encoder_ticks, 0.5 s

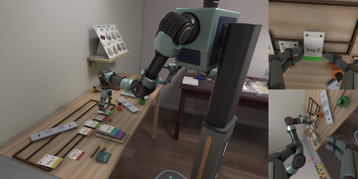R joints -29 13 139 60 -72 130, 331 -75 251, 35 79 -50, -30 -41 -86, 67, tips 0 -43 142, 12 41 143, -12 41 143. L joints 22 -2 70 -2 -91 115, 533 220 38, 0 0 -100, 41 -91 0, 56, tips 0 37 135, 12 -36 137, -12 -37 137. Torso joints 833. Base. Camera -298 845 615, 63 -68 -39, -72 -69 5
1713,2191,3629,2736,1223,3531,67,0,-43,142,12,41,143,-12,41,143,2295,2021,2840,2021,1007,3356,56,0,37,135,12,-36,137,-12,-37,137,833,0,0,2048

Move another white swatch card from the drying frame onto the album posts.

1713,2190,3629,2736,1223,3531,67,0,-43,141,12,41,143,-12,41,143,2296,2022,2789,2022,1058,3358,57,0,37,135,12,-36,137,-12,-36,137,833,0,0,2048
